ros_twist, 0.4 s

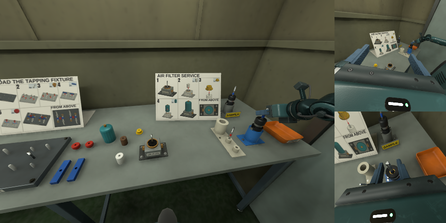R 541 -438 165, 79 2 -62, 3 -100 0, 36. L 278 279 384, 74 -67 -7, -68 -73 -12, 110. Base. Head 0 33. Camera 118 0 446, 84 0 -54, 0 -100 0

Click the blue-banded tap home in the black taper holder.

right_twist: {linear: {x: -0.015, y: 0.000, z: 0.016}, angular: {x: 0.00, y: 0.00, z: 0.00}}
right_gripper: {position: 0.040}
left_twist: {linear: {x: 0.000, y: 0.000, z: 0.000}, angular: {x: 0.00, y: 0.00, z: 0.00}}
left_gripper: {position: 0.110}
cmd_vel: {linear: {x: 0.000, y: 0.000}, angular: {z: 0.000}}
head: {pan: 0.00, tilt: 0.00}
